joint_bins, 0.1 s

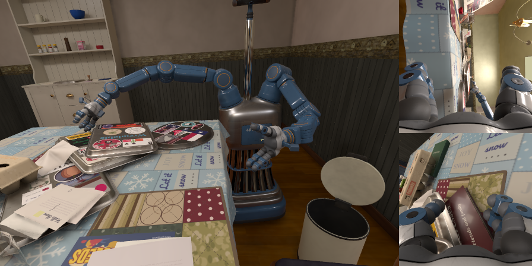R joints 92 55 46 44 -10 23 96, 304 -903 833, 60 -57 -56, -76 -17 -63, 65, tips 0 -45 116, 15 43 117, -15 43 118. L joints 22 118 98 62 124 -31 -76, 648 -186 804, 35 -94 0, 0 0 100, 115, tips 0 72 116, 15 -71 118, -15 -71 118. Torso joints 23. Camera 1192 -394 1092, -92 5 -38, 8 99 -6

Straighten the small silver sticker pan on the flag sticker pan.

128 129 128 127 128 128 128 146 128 128 128 128 128 128 128 128 128 128 128 128 128 128 128 128 255 128 128 128 128 128 128 128 128 128 128
